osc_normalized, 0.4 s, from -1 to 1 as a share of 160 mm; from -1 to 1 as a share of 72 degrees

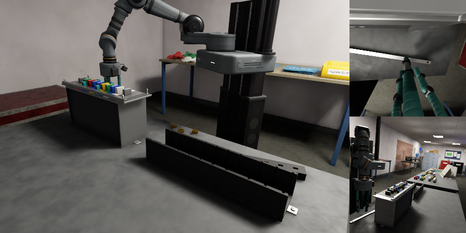R 558 -197 56, 0 -1 -100, 95 -30 0, 40. Base. Camera 679 959 408, -35 -86 -36, -93 37 2

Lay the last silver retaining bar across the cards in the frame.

[-0.097, 0.403, 0.044, -0.002, 0.000, -0.217, 0.42, 0.000, 0.000, 0.000]
